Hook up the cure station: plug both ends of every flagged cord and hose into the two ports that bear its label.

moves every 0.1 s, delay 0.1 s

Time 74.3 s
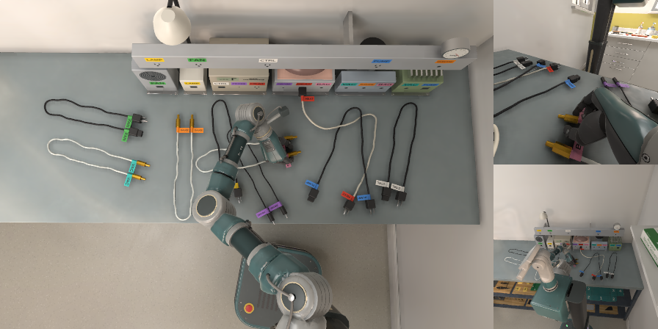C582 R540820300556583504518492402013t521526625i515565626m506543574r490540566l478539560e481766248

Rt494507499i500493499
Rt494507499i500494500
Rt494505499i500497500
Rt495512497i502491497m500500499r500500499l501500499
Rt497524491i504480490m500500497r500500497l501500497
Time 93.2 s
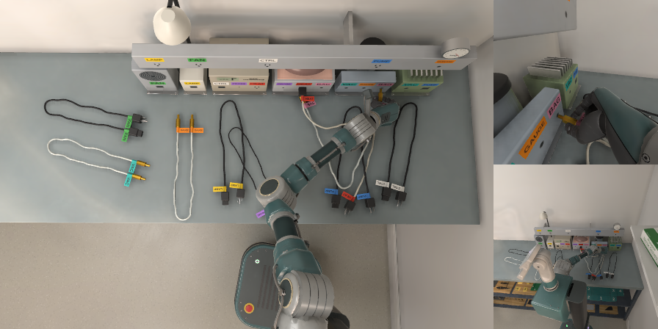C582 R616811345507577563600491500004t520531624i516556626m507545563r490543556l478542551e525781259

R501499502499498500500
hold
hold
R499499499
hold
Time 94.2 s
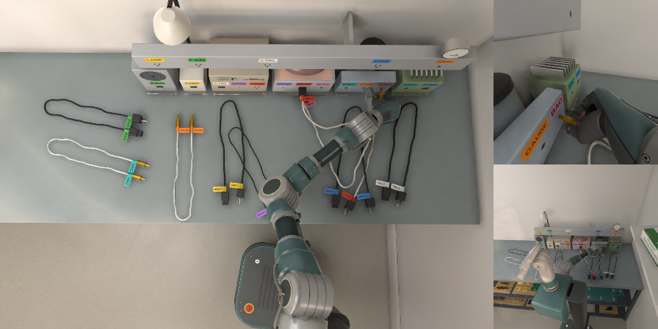C582 R617811347505578562600491503004t520531624i516556626m507545563r490543556l478542551e527781259

hold
R500499499499499500500
R500499500499498500500
R500499502
R500500502
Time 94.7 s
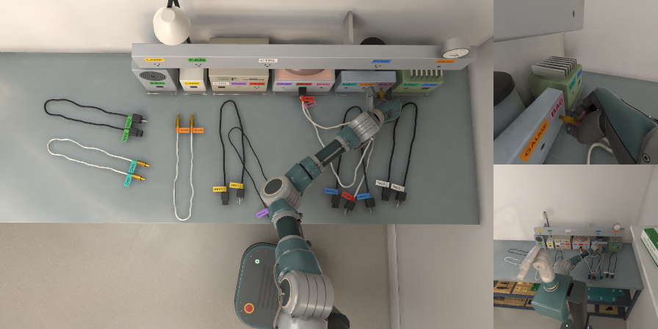C582 R617811347504579561599491505004t519531624i516556626m507545563r490543556l478542551e528781259

R499500503t499517495i503482493
R498500504t500520493i503479491
R498500505t501523491i504476489
R498500505t502526490i503472487
R497500504t503529488i502470484
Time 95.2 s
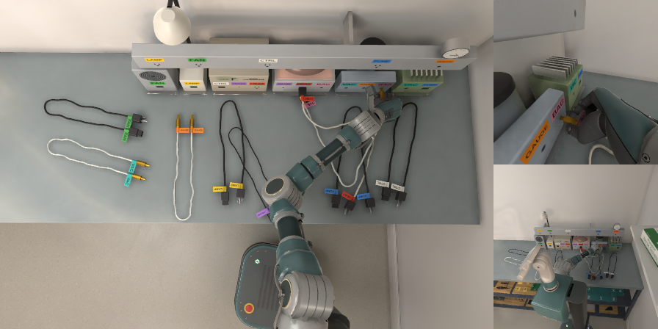C582 R617811348504579561599491505004t517532624i520556626m507545563r490543556l478542551e529780260

Rt505532486i506468483
Rt506532486
hold
Rt506531486
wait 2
R498500501
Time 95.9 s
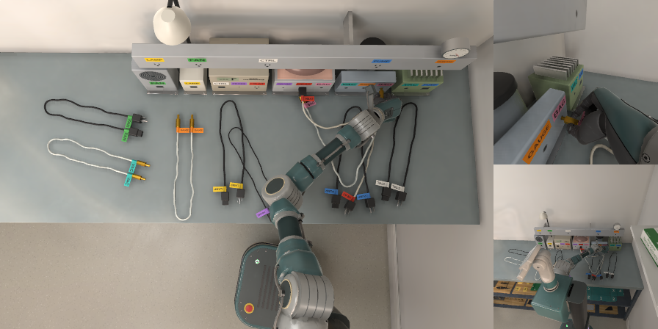C582 R617811348504579561599491505003t516532624i516556626m507545563r490543556l478542551e529780260

R499500499
R500500497
R500499496
R499499498
R498500502t504528488i506471485
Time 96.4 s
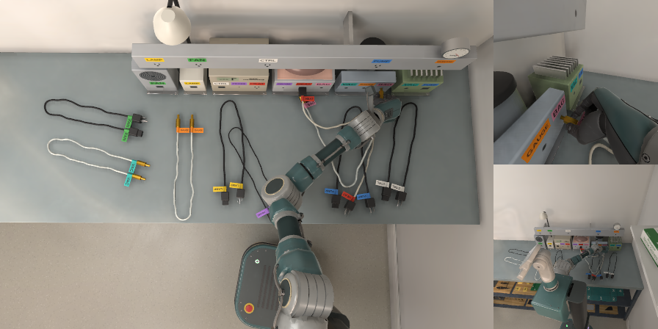C582 R617811348504579561599491505003t518532624i516556626m507545563r490543556l478542551e529781260

R498500504t504520493i504479491m500500499
R498500505t504521492i504478490
R498500506t504524491i505475489
R498500506t505528489i506472487
Rt504530487i506470484
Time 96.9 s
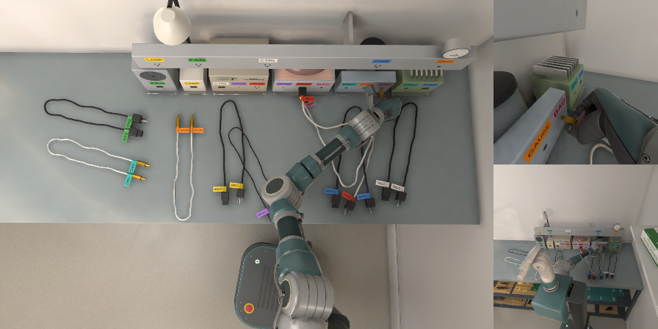C582 R617811348504579561599491505004t519532624i516556626m507545562r490543556l478542551e529780260

Rt505531486i507468483
Rt504531486
Rm500500501
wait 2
R499499500
R501499498t503524491i505475489
R501499498t501508498i502491497
